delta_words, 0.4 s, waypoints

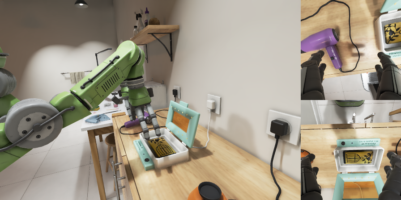R -37 226 510, 10 99 3, -32 0 95, 126, tips 18 -90 136, 18 90 136, -18 91 136, -18 -91 136. L -102 250 761, 18 98 9, 11 7 -99, 126, tips 18 74 147, 18 -74 147, -18 -74 147, -18 74 147. Camera 365, -2 24 97, 100 7 0

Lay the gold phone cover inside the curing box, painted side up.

done
